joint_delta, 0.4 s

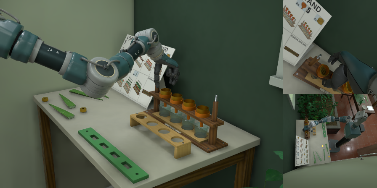R joints 59 19 -50 71 32 -72 32, 716 -64 161, 0 -1 -100, 100 9 0, 60, tips 15 8 124, 24 83 126, 7 83 126, -10 41 59, -22 40 53. Torso joints 769. Base. Camera 17 -1155 595, 44 82 -35, 88 -47 1

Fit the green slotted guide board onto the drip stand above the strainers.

R413616520710511448548512t500494500i500507500m500507500r500499505l501500504 B500500500
